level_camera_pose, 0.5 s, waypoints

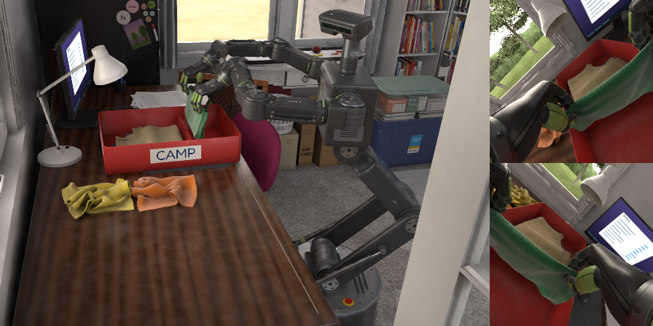R -201 737 2099, -16 99 -6, -91 -17 -38, 5, tips 17 41 122, 21 61 125, 4 61 125, -13 55 122, -28 57 109. L -139 740 1905, -16 99 -3, 97 16 20, 7, tips 16 -39 123, 20 -61 125, 4 -62 125, -12 -57 122, -28 -58 109. Base. Camera 956, 2 45 89, 100 -5 0
R450684775484599494409483462005t500500500i500500500m500500500r500500500l500500500 L465685726484599497597516520007t500500500i500500500m500500500r500500500l500500500 B500500500

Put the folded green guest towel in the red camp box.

R452707775490599496408489462000t500512496i499489496m500495498 L468707727490599499597510520000t501488496i500508497m501505498
